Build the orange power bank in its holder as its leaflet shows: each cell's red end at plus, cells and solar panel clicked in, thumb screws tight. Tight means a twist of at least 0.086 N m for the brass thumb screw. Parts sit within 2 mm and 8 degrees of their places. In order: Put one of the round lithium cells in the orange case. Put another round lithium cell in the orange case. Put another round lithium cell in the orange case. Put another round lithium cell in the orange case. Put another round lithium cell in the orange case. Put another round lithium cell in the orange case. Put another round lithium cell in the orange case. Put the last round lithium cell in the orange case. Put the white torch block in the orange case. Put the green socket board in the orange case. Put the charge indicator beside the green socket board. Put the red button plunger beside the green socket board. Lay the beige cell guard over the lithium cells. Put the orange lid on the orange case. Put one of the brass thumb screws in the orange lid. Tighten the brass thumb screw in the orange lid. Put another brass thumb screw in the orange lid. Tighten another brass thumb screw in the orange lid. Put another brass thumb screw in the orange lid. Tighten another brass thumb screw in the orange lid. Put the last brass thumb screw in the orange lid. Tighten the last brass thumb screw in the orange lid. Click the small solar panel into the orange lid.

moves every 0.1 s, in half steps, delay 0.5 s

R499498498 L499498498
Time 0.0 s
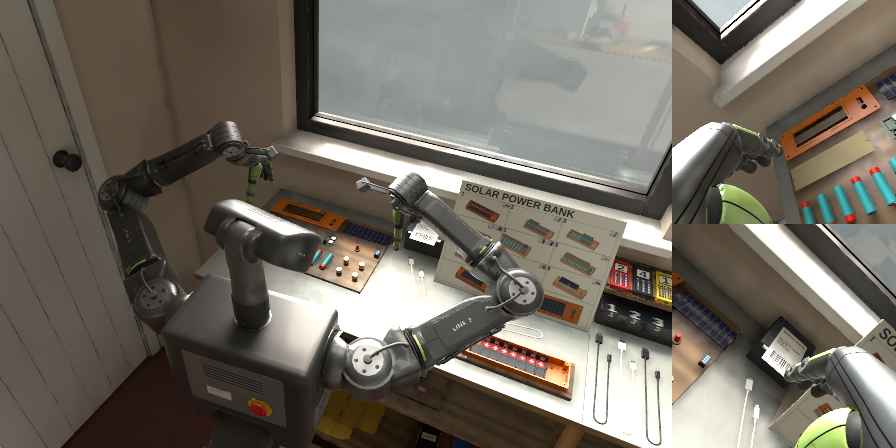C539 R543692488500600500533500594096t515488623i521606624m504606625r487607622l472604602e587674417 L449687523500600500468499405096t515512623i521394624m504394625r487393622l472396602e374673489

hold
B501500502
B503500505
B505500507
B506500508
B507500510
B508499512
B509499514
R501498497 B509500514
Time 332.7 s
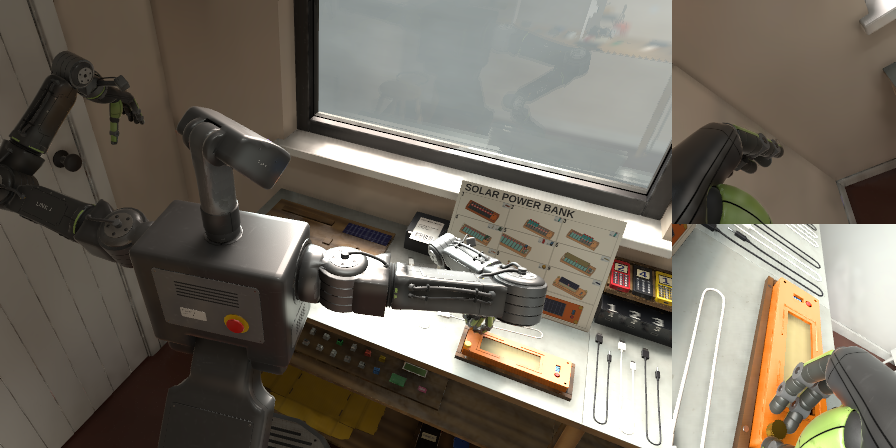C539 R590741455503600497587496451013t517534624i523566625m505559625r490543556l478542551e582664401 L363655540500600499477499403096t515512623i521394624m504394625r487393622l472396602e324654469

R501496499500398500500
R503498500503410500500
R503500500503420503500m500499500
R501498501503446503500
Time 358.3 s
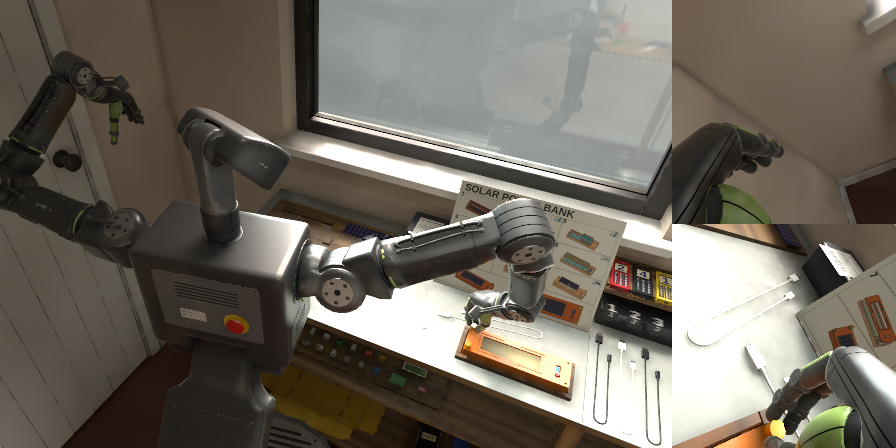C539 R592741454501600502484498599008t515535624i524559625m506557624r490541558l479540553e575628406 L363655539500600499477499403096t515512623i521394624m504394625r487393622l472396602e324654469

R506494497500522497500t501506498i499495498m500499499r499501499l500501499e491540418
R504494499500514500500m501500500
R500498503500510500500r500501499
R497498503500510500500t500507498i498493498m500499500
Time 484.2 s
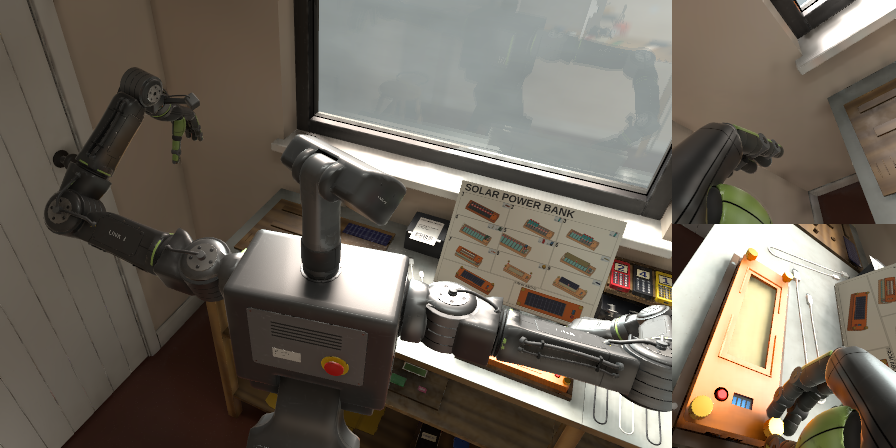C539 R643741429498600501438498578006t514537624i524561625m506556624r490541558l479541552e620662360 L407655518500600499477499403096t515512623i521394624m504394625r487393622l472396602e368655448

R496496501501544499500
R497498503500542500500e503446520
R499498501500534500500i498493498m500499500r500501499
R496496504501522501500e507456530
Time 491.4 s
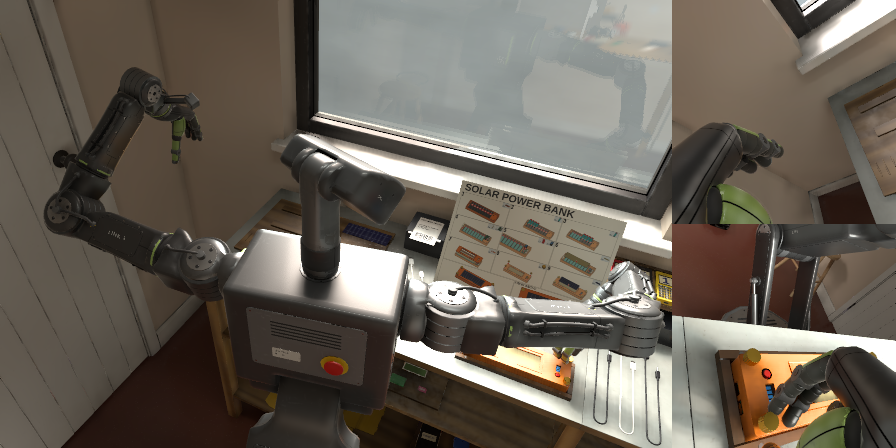C539 R642740432498600499420498440020t515530624i524566626m507564625r490540566l479539560e627665393 L406655519500600499477499403096t515512623i521394624m504394625r487393622l472396602e368655448

Rt500503500i499495499m500495500
R500500494500502500500i500497499
R500502489499504501500t500503500i500498499m500495500
R500502489499506501500t500503500m500495500
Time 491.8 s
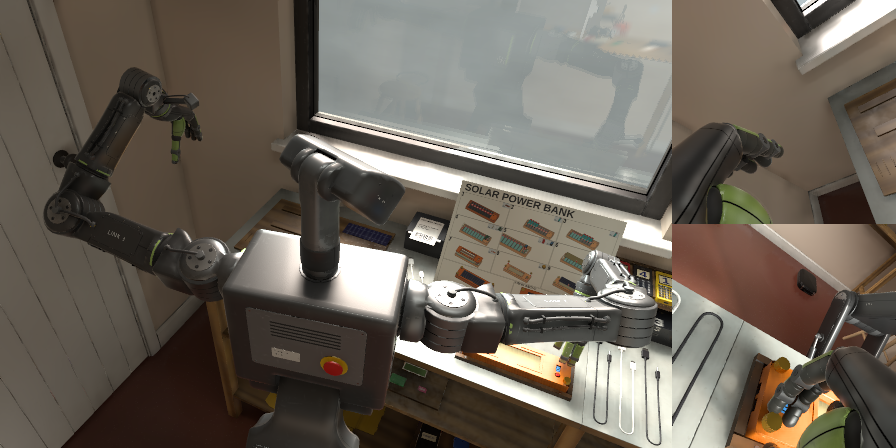C539 R642740432499600497443497418021t515530624i524567626m507564625r490540566l479539560e627664396 L406655518500600499477499403096t515512623i521394624m504394625r487393622l472396602e368655448

Rt500503500m499500500
R500498497500504500500i500501501m500501500
R501498499499508499500t500503501
R500500497500542500500t500502499i500499500m500497499
R500500497500580500500t501503499m500495499r500500497l500500498
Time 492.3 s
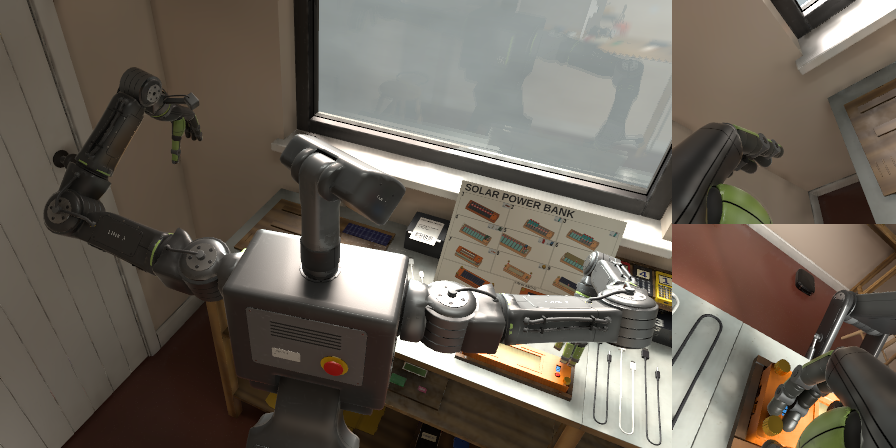C539 R642740431498600496441496419014t515533624i524564625m507559625r490540566l479539560e627664395 L406655518500600499477499403096t515512623i521394624m504394625r487393622l472396602e368655448

R501500496500600500500t501504498
R503498494501604499500t501505498i499498499r500500497l500500497
R503498494501606499500t501506498r500500497
R500498494500606500500t501506498i499498499m500497498r500500497l501501498
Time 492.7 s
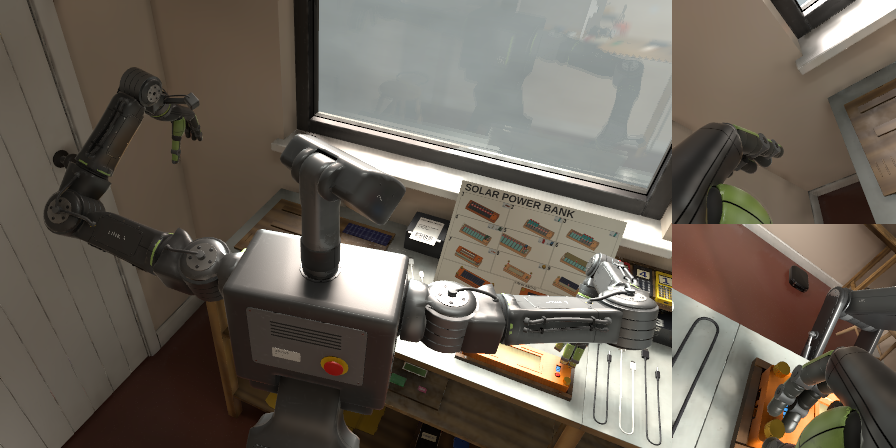C539 R642740431498600496435496424013t515535625i524565626m507560626r490540566l479539560e627664394 L406655518500600499477499403096t515512623i521394624m504394625r487393622l472396602e368655448

R500496494500606500500t502506498r500500497l501501498
R499496493503606500500t502508497i500497499m499496498r500500497l501501498e474486401
R497496494503606500500t502507498m499497499l500500498e467490397 Le500502503
R496496496501606499500t502507498r500501497l500500498
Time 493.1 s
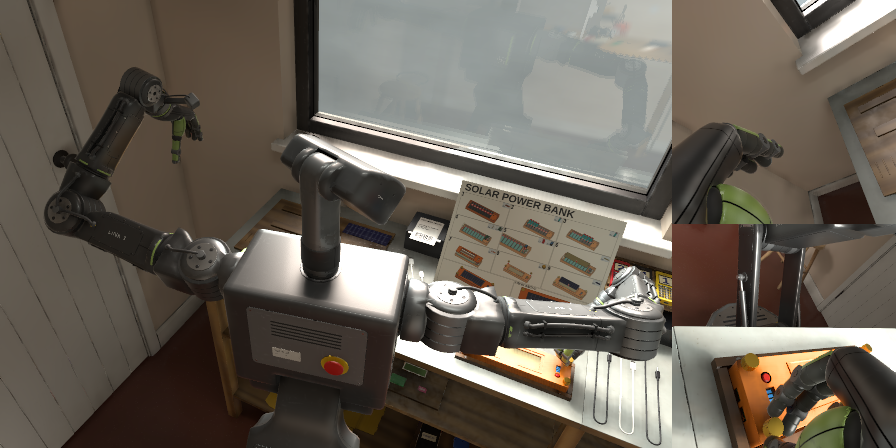C539 R642741430498600498401497486008t514537623i523563625m506556625r490540563l479539557e626665384 L407655519500600499477499403096t515512623i521394624m504394625r487393622l472396602e368655448

R494496497503606500500l500500498
R493496499503602500500t502507498l500501498
R494496500503582500500r500501499
R496496501501560499500t502507498i499496500l500501499
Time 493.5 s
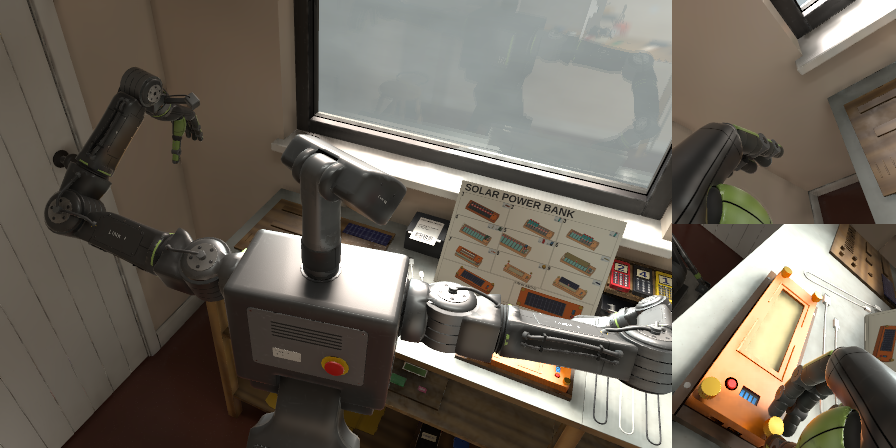C539 R643741430498600500420498560006t514538623i523563624m506555624r490540560l479540554e622662365 L407655518500600499477499403096t515512623i521394624m504394625r487393622l472396602e368655448

R497496503500548500500i499496499r499501499
R497496503500544500500t502507498r499501499
R497496503501542499500e504446524
R497496503501532499500
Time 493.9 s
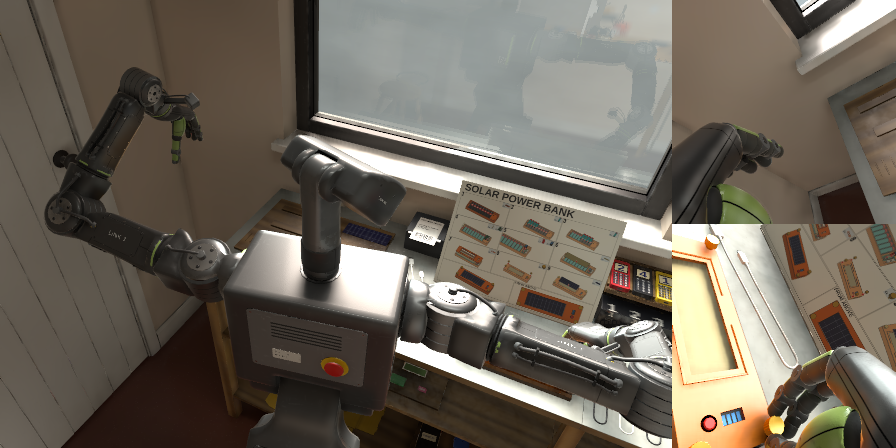C539 R642741429499600501483499599006t514538623i524563624m506554624r490541557l478541552e615656350 L407655518500600499477499403096t515512623i521394624m504394625r487393622l472396602e368655448

R493496504501520501500e506464525
R490498504501516504500e499498499
R494496506501516501500e493526476
R494494506500518500500
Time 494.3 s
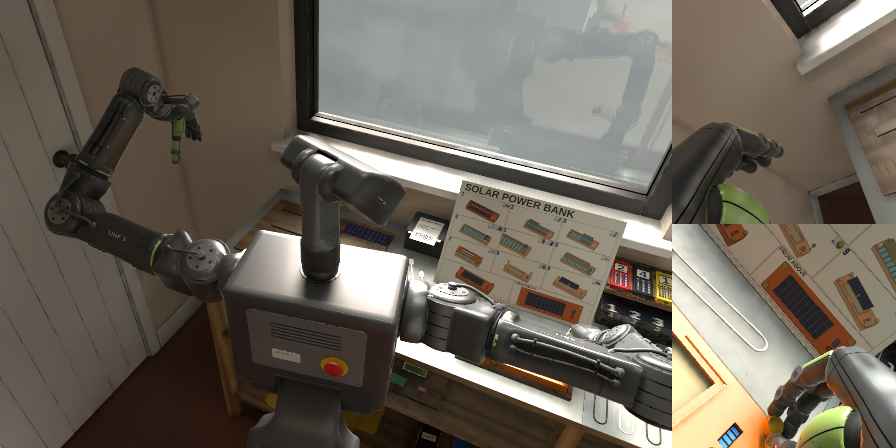C539 R643741429501600501520499598005t514538623i523563625m506553624r490542556l478542551e615646352 L407655518500600499477499403096t515512623i521394624m504394625r487393622l472396602e368655448

R494494506501518499500
R496494507501518499500t504508497i500495499
R496494507500518500500e496520487
R496494507501518501500e499512496
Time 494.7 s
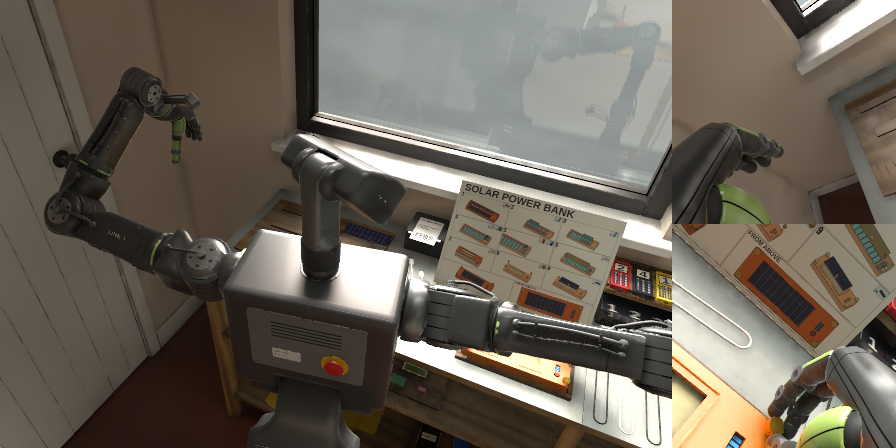C539 R642741429501600501535499594005t513538623i523563624m505553624r490542556l478542551e615644353 L407655518500600499477499403096t515512623i521394624m504394625r487393622l472396602e368655448

R496494507501518501500
R496494507500516500500
R496494507500532500500
R496496510500564500500t505510497i499497499m501499500
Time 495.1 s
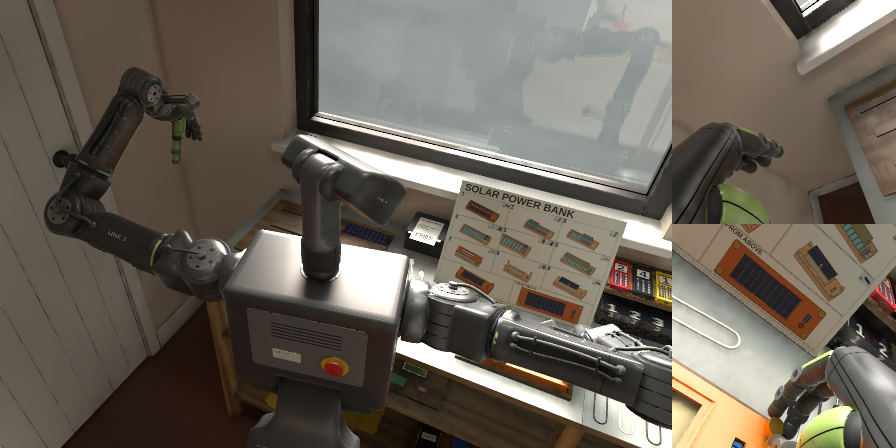C539 R642741429502600501548498588005t513537623i524562624m505553624r490542556l478542551e613650348 L407655518500600499477499403096t515512623i521394624m504394625r487393622l472396602e368655448

R496494513500590500500
R496494513500602500500
R496494516500604500500
R496494516500604500500
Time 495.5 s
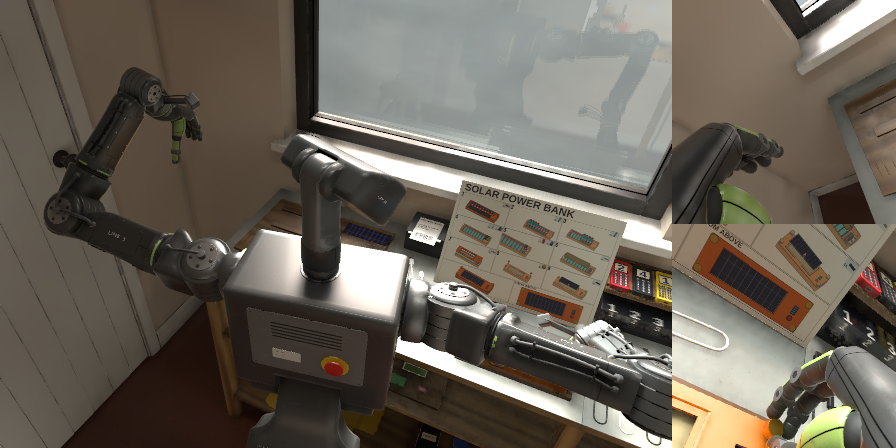C539 R642741429502600501559498581005t513537623i524561625m506553624r490542556l478542551e612653347 L407655518500600499477499403096t515512623i521394624m504394625r487393622l472396602e368655448

R497496514500606500500
R499496516500604500500t507510497
R500496514499606499500
R503496511499606499500
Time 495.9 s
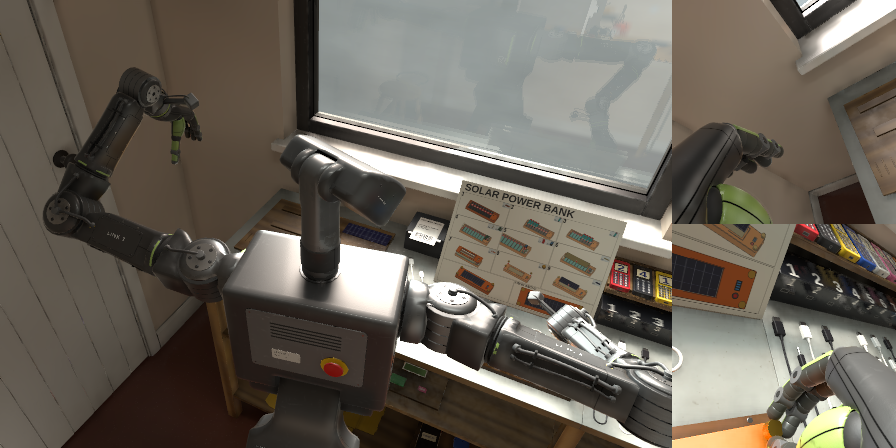C539 R642741429503600500596497526006t512537623i523561624m506554625r490542556l478542551e619661356 L407655518500600499477499403096t515512623i521394624m504394625r487393622l472396602e368655448

R504496507500590500500
R504494507500550500500
hold
Rt505508497i499495498m499495498
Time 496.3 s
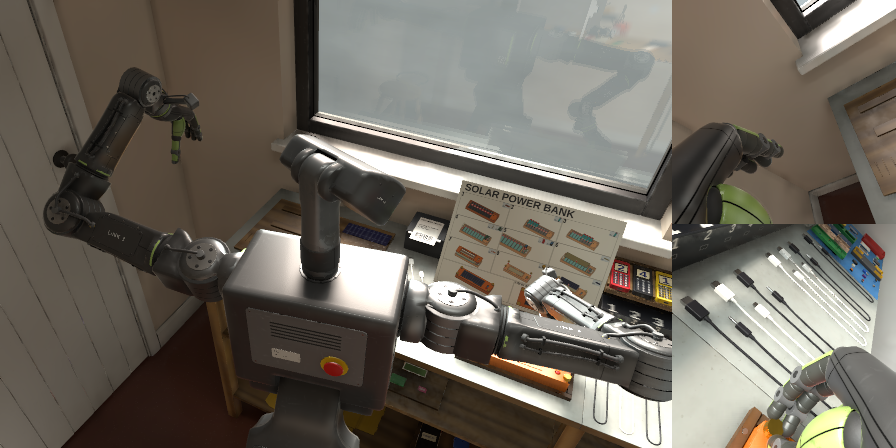C539 R641740431503600499587497451006t513538623i524562625m507555625r490542556l478542551e626663378 L406655518500600499477499403096t515512623i521394624m504394625r487393622l472396602e368655448

hold
hold
R503496503t504508498
R503498497t502504499i500497499m500498499
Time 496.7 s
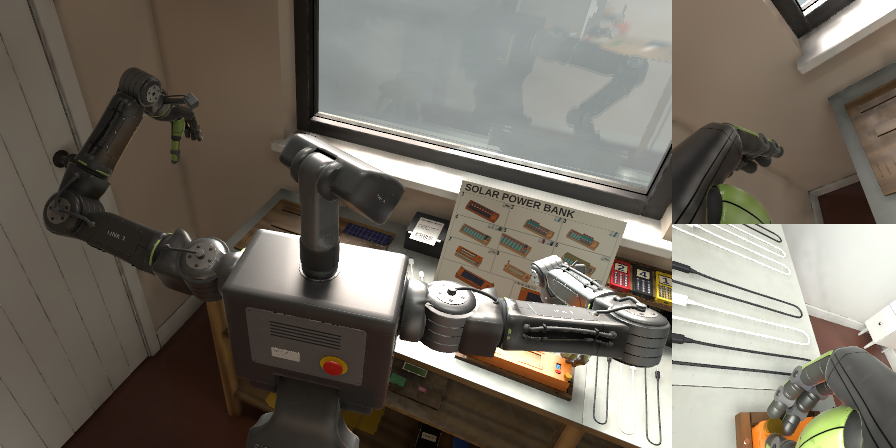C539 R641740431503600497552496415006t515538623i524563625m507556625r490542556l478542551e627664386 L406655518500600499477499403096t515512623i521394624m504394625r487393622l472396602e368655448

R504502493499502501500t500499500i500501500m500501500
R506502494499500501500t500498500i500502500m500503500
R504500499499490501500t500497500i500504500m500504500
R503500497500452500500i500503500
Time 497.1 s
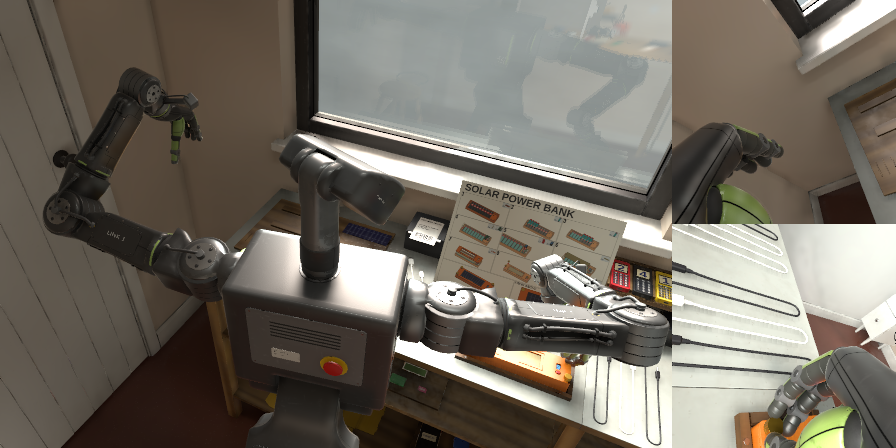C539 R641740431503600497552496415006t515538623i523563625m506556625r490542556l478542551e627664386 L406655518500600499477499403096t515512623i521394624m504394625r487393622l472396602e368655448

R503498497500410500500i500499500
R501498496499390501500i500495500
R500498494499388501500e472496397 Le499500501
R499496496500386500500
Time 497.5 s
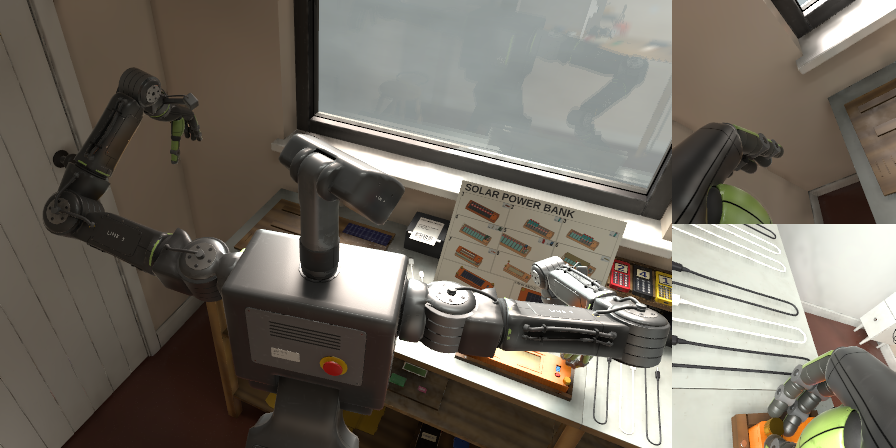C539 R641741430503600497553496415009t514536623i523564624m505557625r490542556l478542551e627664385 L406655518500600499477499403096t515512623i521394624m504394625r487393622l472396602e368655448

R499498496501386499500t500501499
R501498496500388500500
R503498497500392500500
R503498497501410499500
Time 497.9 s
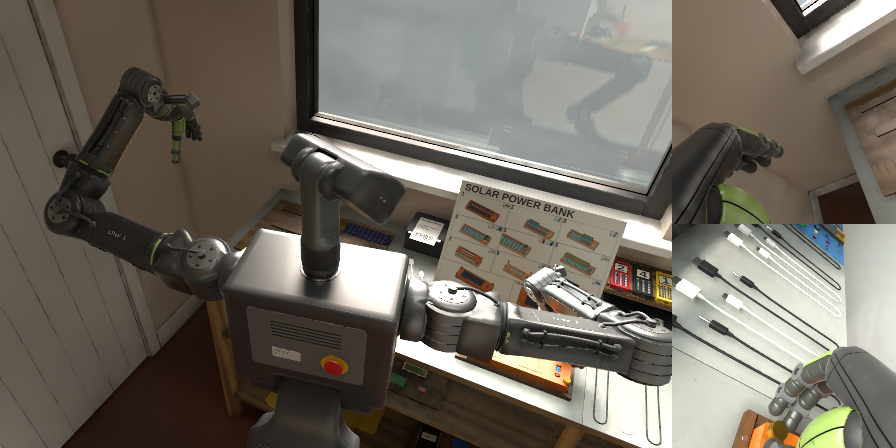C539 R642741430503600498594496465013t515534623i524563625m506560625r490542556l478542551e623663368 L407655518500600499477499403096t515512623i521394624m504394625r487393622l472396602e368655448

R501498499503432500500e484470482
R503498500501442501500
R503498500500446500500
R501498501500460500500e510458527
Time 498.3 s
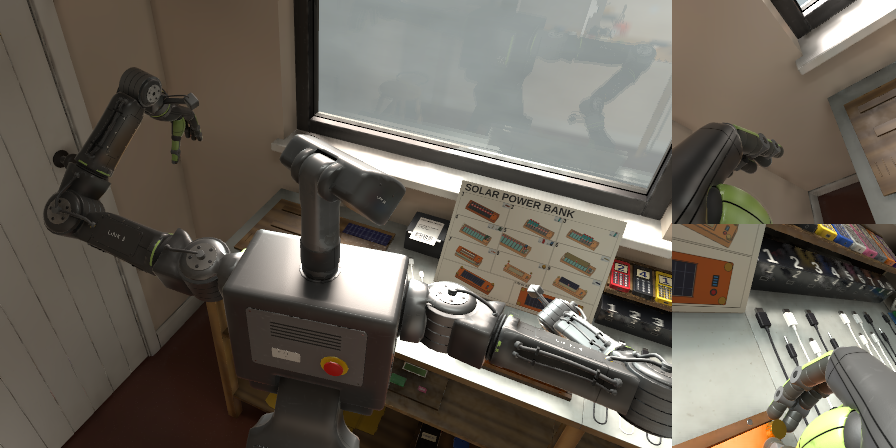C539 R642741429503600500588498547012t515534623i524562624m506560625r490542556l478542551e614658349 L406655518500600499477499403096t515512623i521394624m504394625r487393622l472396602e368655448

R501500501501474501500
R501500501501482501500e509474525
R503500500499484499500
R503498500500484497500e503494508
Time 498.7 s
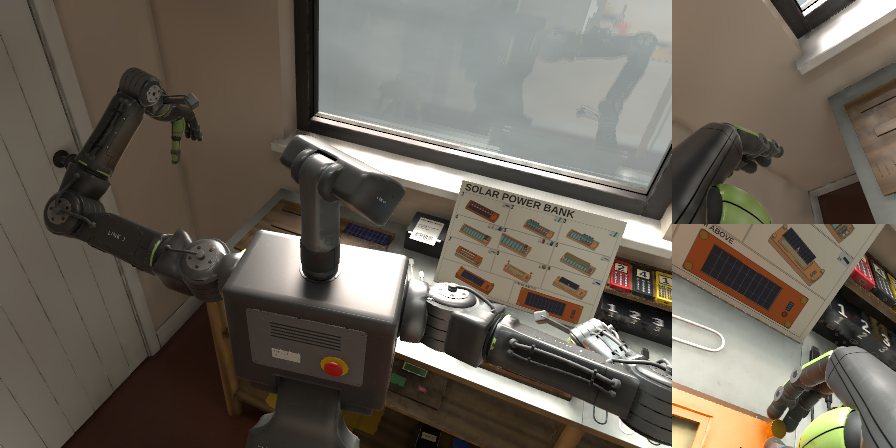C539 R642741429502600501553498585012t515534623i524562625m506560625r490542556l478542551e613648349 L406655518500600499477499403096t515512623i521394624m504394625r487393622l472396602e368655448

R503498500500484497500t500500501e500512494
R501496501500482500500e497528483
R501498501500482500500t500501500
R500498503500482500500
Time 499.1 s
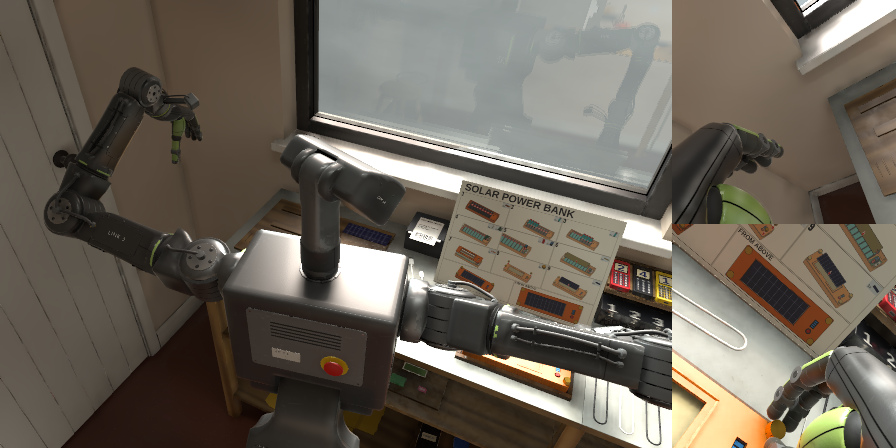C539 R642741429501600501535498594012t515534623i524562625m506560625r490542556l478542551e615642354 L406655518500600499477499403096t515512623i521394624m504394625r487393622l472396602e368655448

R499498501500482500500
R501498501500482500500
R501498501499482499500
R501498501499476499500
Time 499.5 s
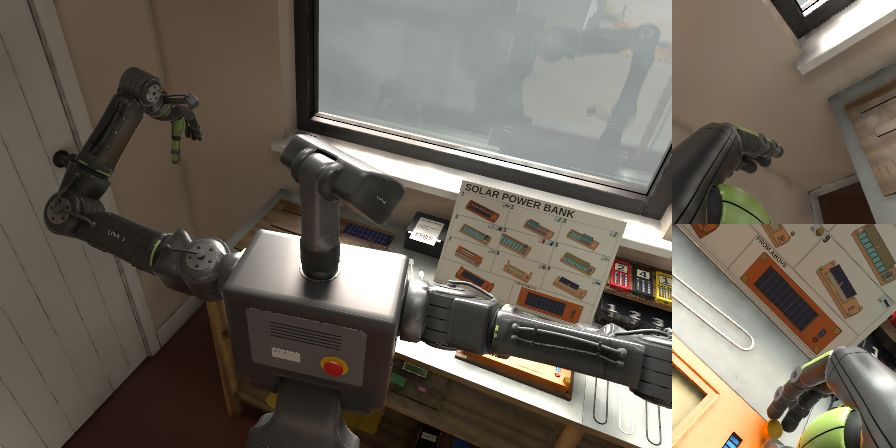C539 R643741429502600502523498597013t515533624i524562625m506560625r490542556l478542551e615647352 L406655518500600499477499403096t515512623i521394624m504394625r487393622l472396602e368655448

R501498501497448500500t500501500
R501498504497422500500
R503498506500406500500
R501500504500394500500
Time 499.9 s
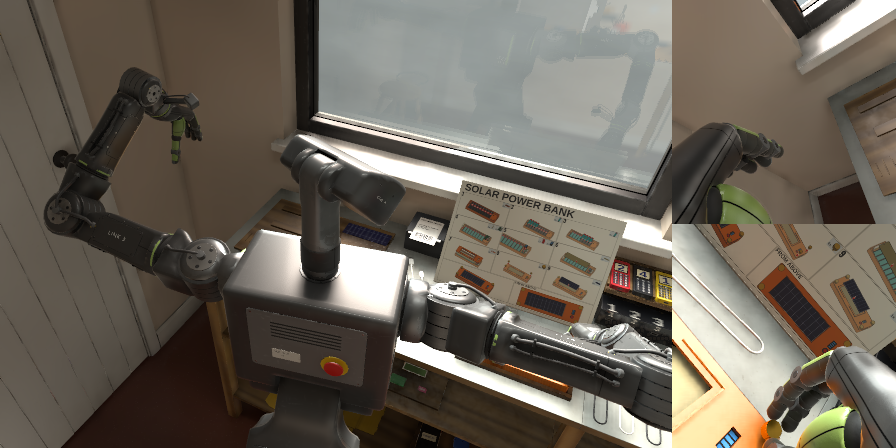C539 R643741429502600502509498600012t515534623i524562625m506560625r490542556l478542551e614652349 L406655518500600499477499403096t515512623i521394624m504394625r487393622l472396602e368655448

R500500506497386500500
R499502507497386500500
R496504507497386500500
R494504503496386499500
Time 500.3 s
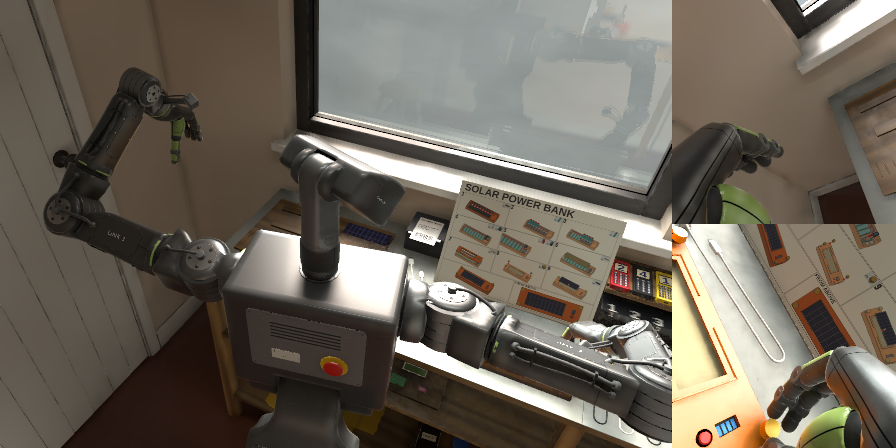C539 R643741430501600501466499594012t515534623i524562625m506560625r490542556l478542551e618661355 L406655518500600499477499403096t515512623i521394624m504394625r487393622l472396602e368655448

R496502501496386499500i499498500
R497500500496386499500
R497500500497386497500
R501502499497388497500i500495499e502494541
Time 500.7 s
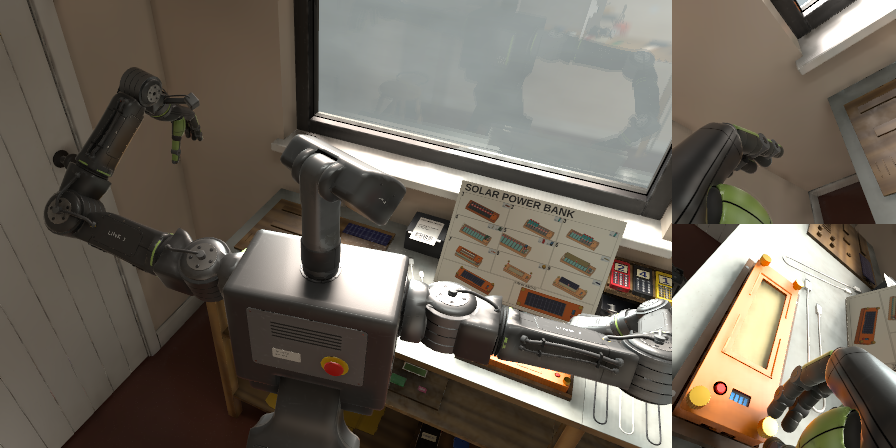C539 R643740431499600502407498537012t515535623i524563625m506560625r490542556l478542551e626663377 L407655518500600499477499403096t515512623i521394624m504394625r487393622l472396602e368655448

R501500499497416497500i500494498
R503500500499460499500i500493498
R504502499499490499500i499491497
R506502500500498497500i499491497
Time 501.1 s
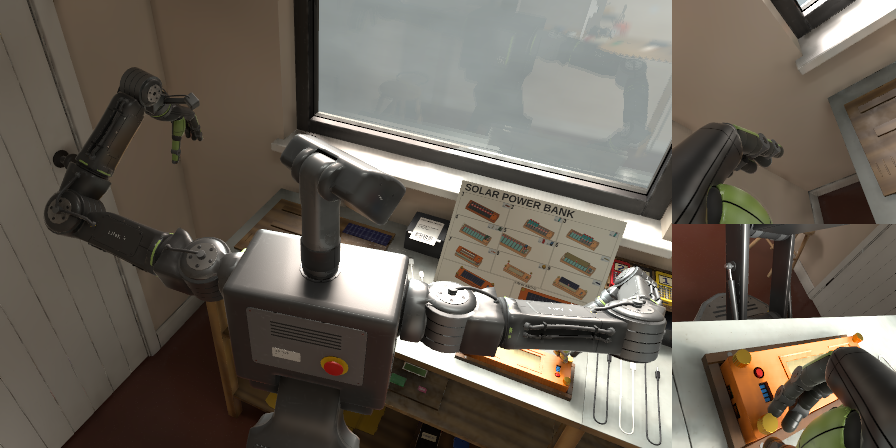C539 R642740432498600499411498454013t515535623i523565626m506560625r490542556l478542551e627665392 L406655519500600499477499403096t515512623i521394624m504394625r487393622l472396602e368655448

Ri499490497
Ri499490497
Ri499490497
Ri498489496
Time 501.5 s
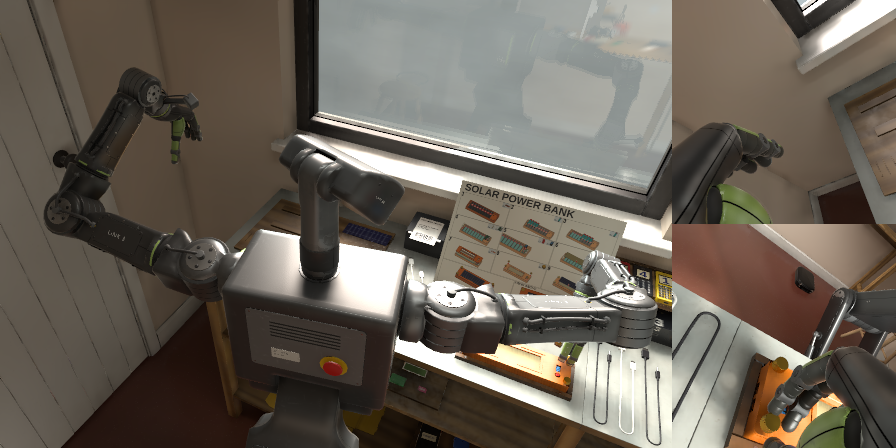C539 R642740432499600498443497418013t515535623i524566626m506560625r490542556l478542551e627664395 L406655518500600499477499403096t515512623i521394624m504394625r487393622l472396602e368655448

R500500500500502500500t500501501i499497499m501495500r500498510l501497508
R500502494500504500500i499499500
R500502492499506499500t500502501i500501500m501495500
R500502492499506499500t500503500m500494499
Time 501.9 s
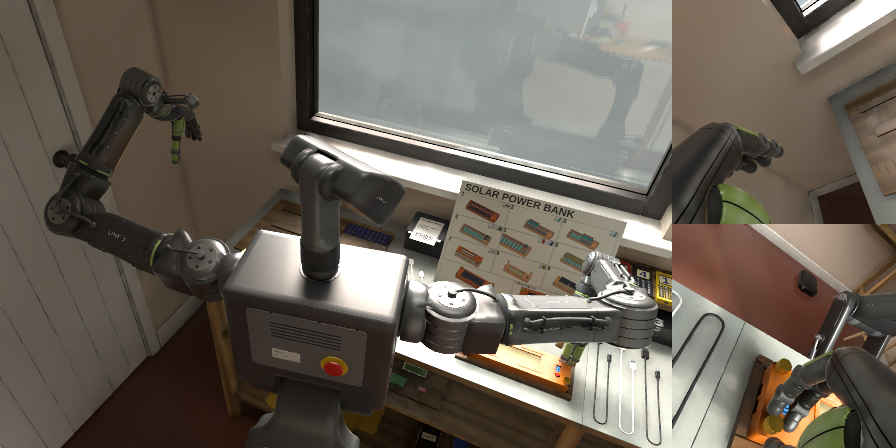C539 R642740432499600497443497418013t515535623i524565625m506560625r490542556l478542551e627664395 L406655518500600499477499403096t515512623i521394624m504394625r487393622l472396602e368655448

Rt500504500m500494499
R501500496500504500500t500502499i500499500m500498499
R503502497500520500500t501507498i499497500m499497498r500500498l500501499
R504502496499558499500t501511496i499495499m499495497r500500497l501500497
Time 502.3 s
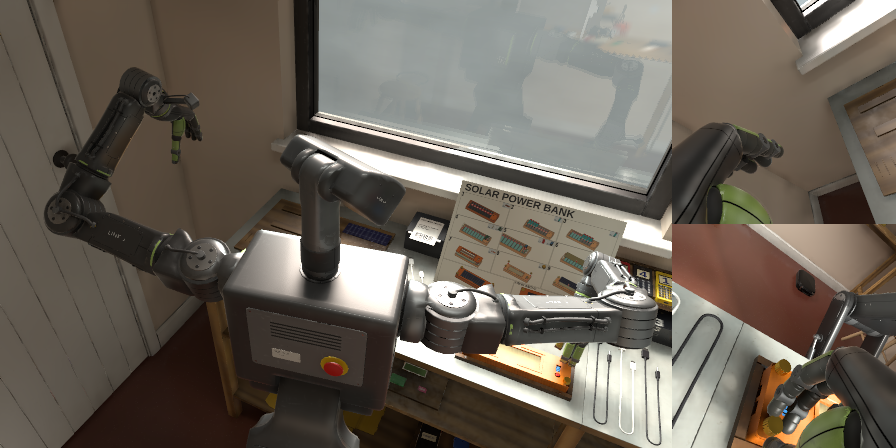C539 R642740431499600497442497419010t515535624i524564625m506557626r490540565l479539558e627664395 L407655518500600499477499403096t515512623i521394624m504394625r487393622l472396602e368655448

R503502494499592499500m499494497
R503502494501606499500t502510497i499495499r500500497l501501497
R501500493501606499500m500498499r500500497l501500497
R500498492500606500500i499495498
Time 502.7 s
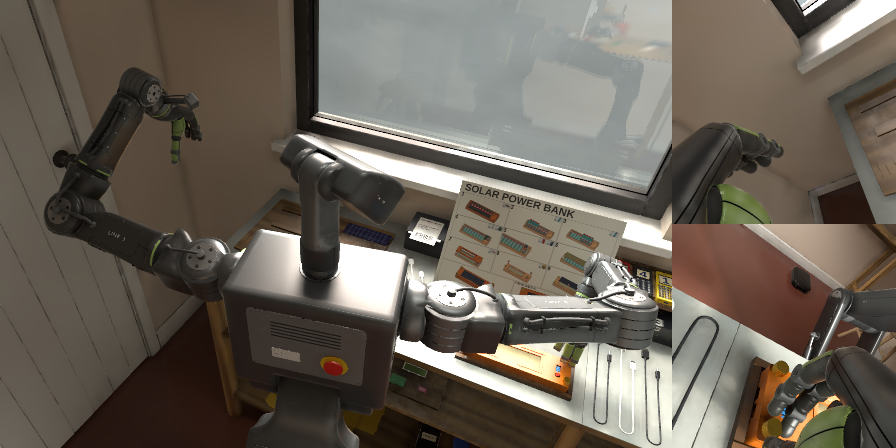C539 R642740431498600497438496421009t515535625i524565625m507555626r490540566l479539559e627664394 L406655518500600499477499403096t515512623i521394624m504394625r487393622l472396602e368655448

R499498493500606500500t504509497i499495498r500501497l500500498
R499498493500604500500l500500498
R497498494500606500500e472488403 Le499500501
R494498494500606500500r500501497l500501498
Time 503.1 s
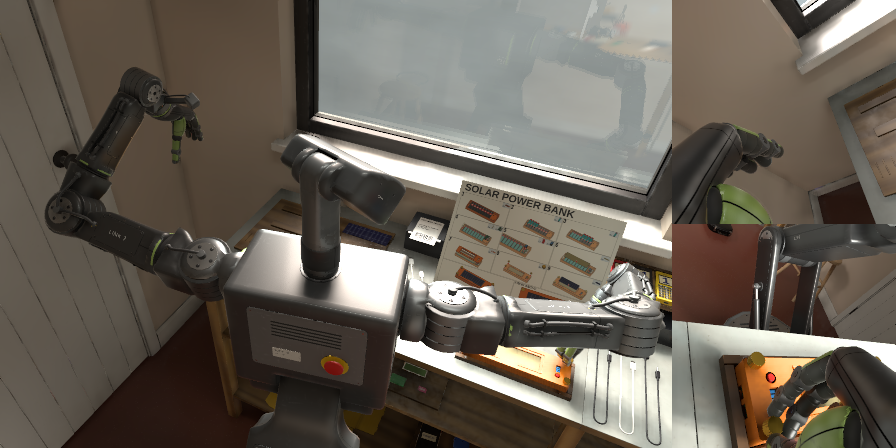C539 R642741431498600498403497475003t513539623i524563625m506550624r490540562l479539556e627665386 L407655519500600499477499403096t515512623i521394624m504394625r487393622l472396602e368655448

R493498496503606500500
R493498496501606499500m500500501
R493498499500598500500
R494498500503574500500t505509497r500501499l500501500
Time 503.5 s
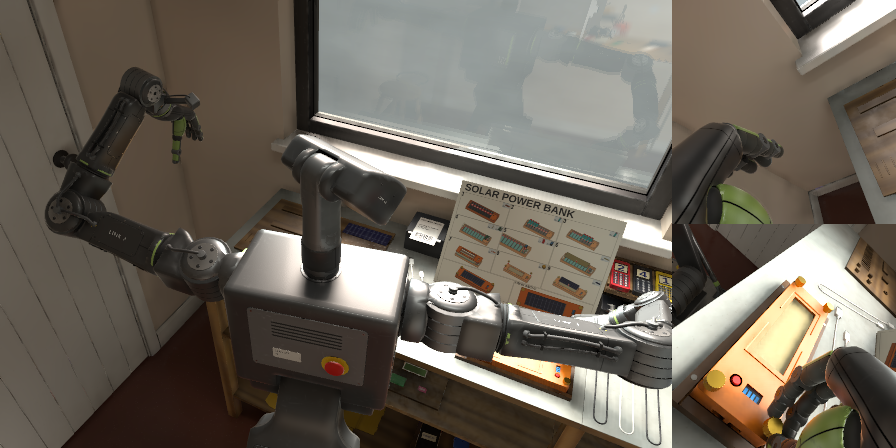C539 R643741430498600500414498550003t513539623i523563625m506550624r490541559l479539553e623662368 L407655518500600499477499403096t515512623i521394624m504394625r487393622l472396602e368655448

R496498501503554500500
R494498503500546500500
R494498503500544500500e502450516
R496498504501538499500e504448524
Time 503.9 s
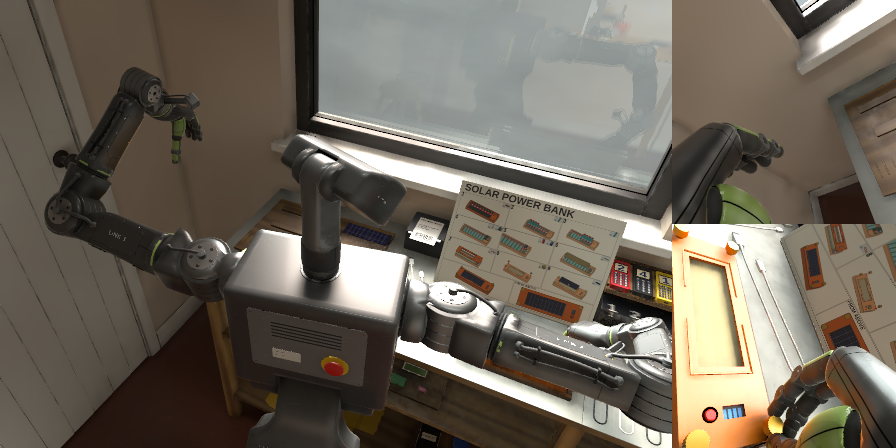C539 R642741429499600501474499596003t513539623i523563625m506551624r490542557l479540551e616657351 L407655518500600499477499403096t515512623i521394624m504394625r487393622l472396602e368655448

R494498506503528500500
R490498507503518503500e504476518
R490498507503516503500e496506490
R492496506501518501500e491522477 Le497496497
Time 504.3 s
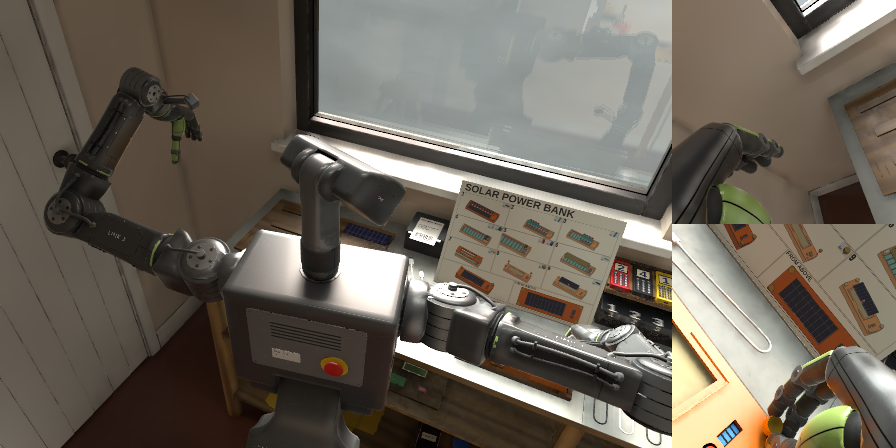C539 R642741428501600501514499599003t514539623i523563625m506551625r490543556l478541551e614648351 L407655518500600499477499403096t515512623i521394624m504394625r487393622l472396602e368655448

R493494507500518500500e493528476
R494494509500518500500e494526480
R494494509503518500500e493524482
R494494509503518500500
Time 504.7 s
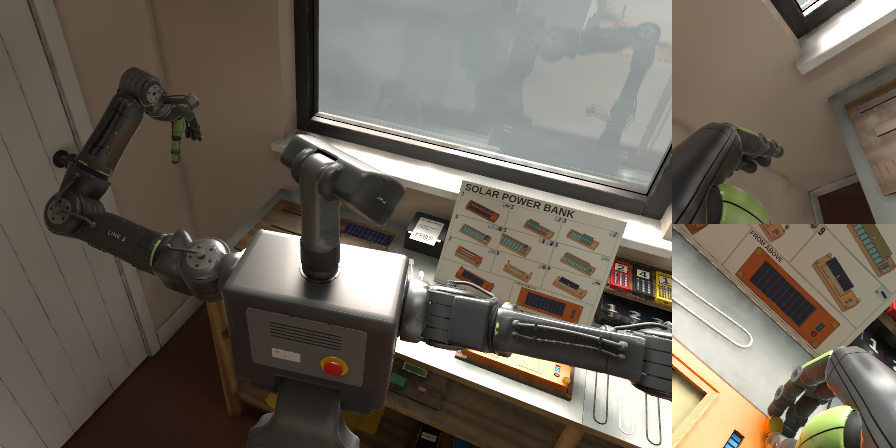C539 R643741429501600501533499594003t513539623i523563625m506551625r490543556l478541551e615643354 L407655518500600499477499403096t515512623i521394624m504394625r487393622l472396602e368655448

R494494509503516500500
R494494511501516499500
R494494511500524500500
R493494513501554501500
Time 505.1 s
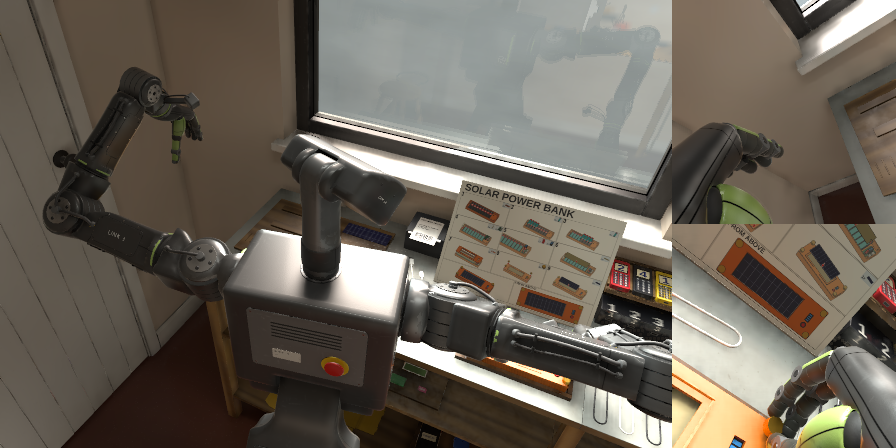C539 R643741429502600500547499589003t513539623i523563625m506550625r490543556l478541551e613649349 L407655518500600499477499403096t515512623i521394624m504394625r487393622l472396602e368654448

R493494513503584500500
R493492516503598500500t506510497i499495499m500501500
R495492517501602499500
R496494518501604499500
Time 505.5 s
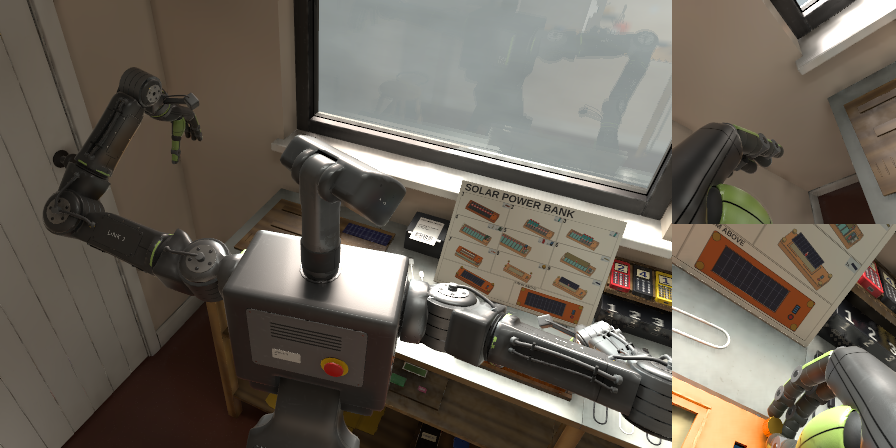C539 R642741429503600500559498581003t513538623i523562624m506550624r490543556l478541551e613653347 L407655518500600499477499403096t515512623i521394624m504394625r487393622l472396602e368654448

R497494517501604499500
R499494516501606499500
R502496516501604499500
R504496513501606499500t507509497i499493498
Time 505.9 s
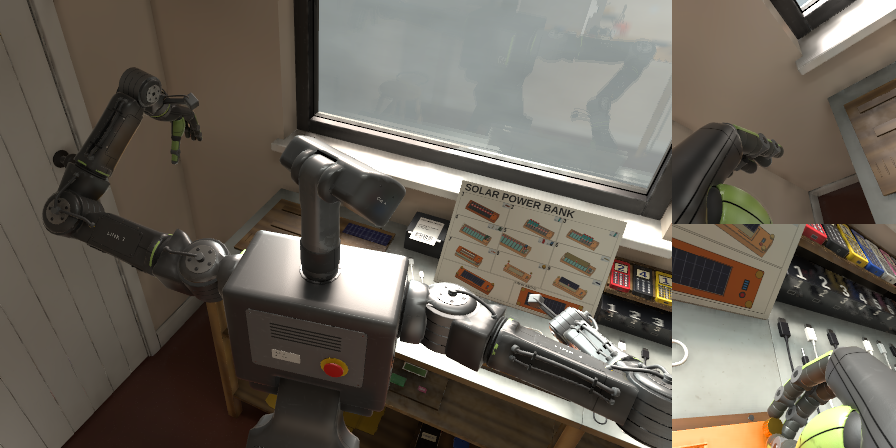C539 R642741429502600499595498532003t513538623i523562625m506550624r490543556l478541551e618661355 L406655518500600499477499403096t515512623i521394624m504394625r487393622l472396602e368654448

R504494510501598499500
R504494507500562497500
hold
hold
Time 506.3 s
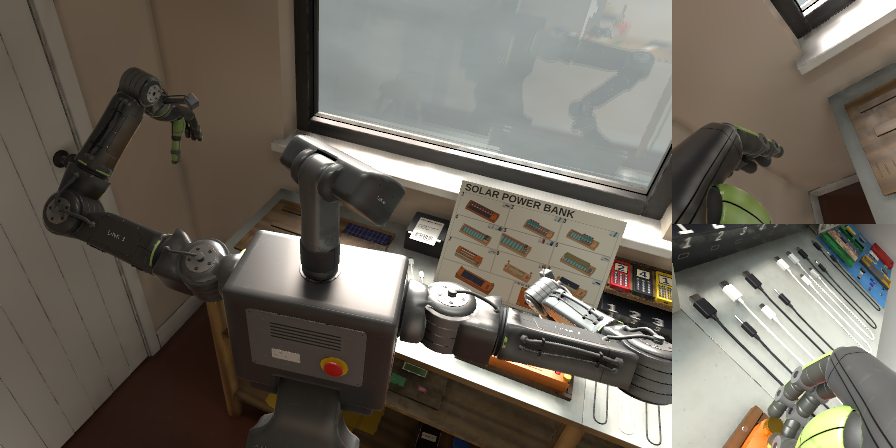C539 R641741430503600498589497456003t513539623i523563625m506551624r490543556l478541551e625664377 L406655518500600499477499403096t515512623i521394624m504394625r487393622l472396602e368654448

hold
R503500497t502504499i500495499
R504504493t499500500i500499500
R504502493t500498500i500502500m500503500
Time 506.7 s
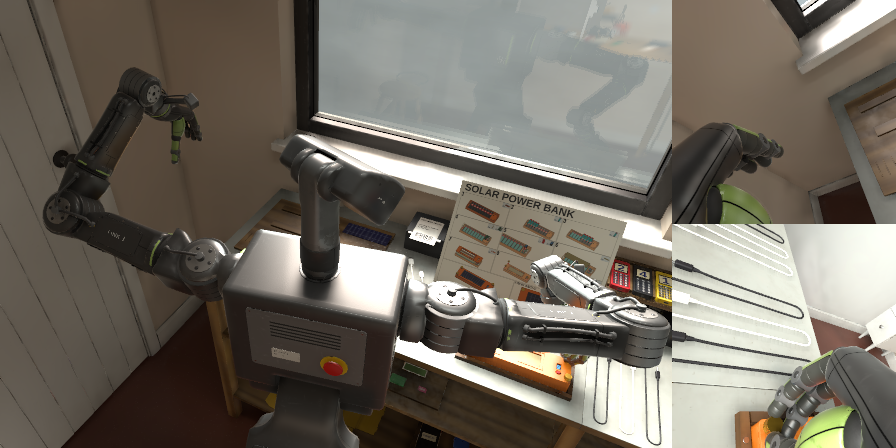C539 R641740431502600496552495415004t515539623i523564625m506552625r490543556l478541551e627664387 L406655518500600499477499403096t515512623i521394624m504394625r487393622l472396602e368654448

R506500497500492500500t501496500i500505500m500505500
R504502499500452500500t501494500i500507500m500513501r500499502l500499502
R504500499503410500500t501493500i500503500m500515501r500497503l500499504
R503498497503390500500i500497500m501514501r500498506l500499503
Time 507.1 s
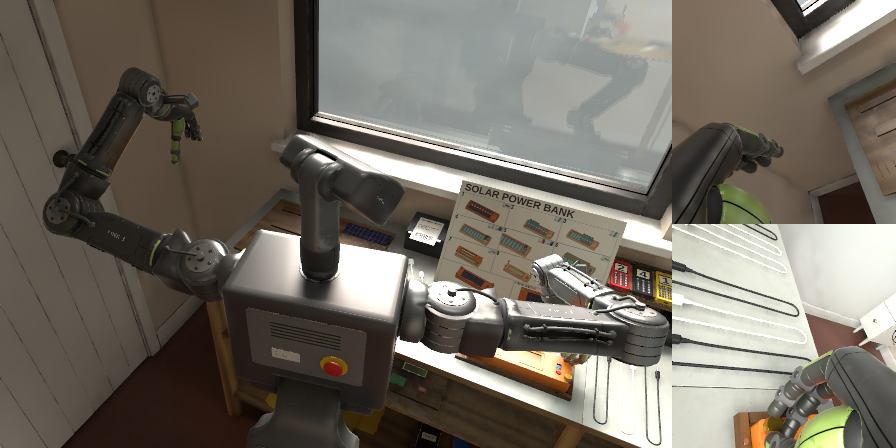C539 R641740431502600496552495415004t515539623i523564626m506552625r490543556l478541551e627664386 L406655518500600499477499403096t515512623i521394624m504394625r487393622l472396602e368654448

R499498496500386500500t500497501i500495500m501505501r500499504l501499505e471496396 Le499500501
R497498497500386500500i500496500m501499501r500500503l501499504
R497500500501386501500m500497500r500500502l501499504
R500498497503384500500r500500502
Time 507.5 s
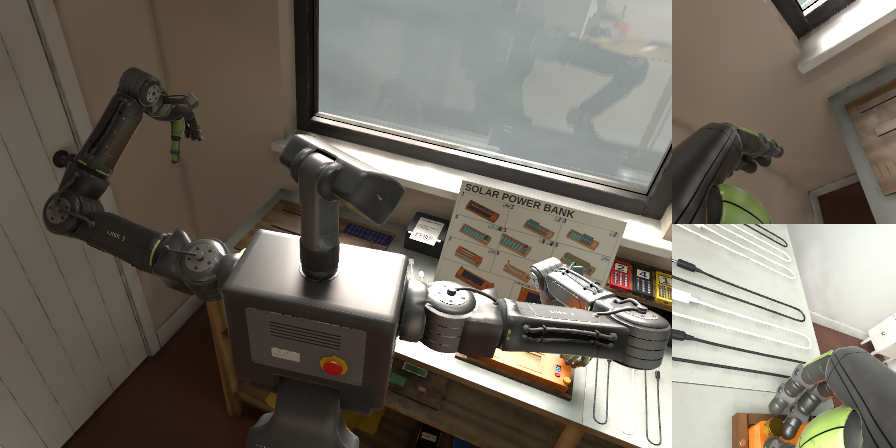C539 R641741430503600496571495430016t515533624i523569626m505559625r490542557l478541552e626664379 L406655519500600499477499403096t515512623i521394624m504394625r487393622l472396602e368654448

R500496497503388500500r500500502
R500496497501410499500m500499500r500500502
R500496500503430500500r500500502
R499498501501442501500
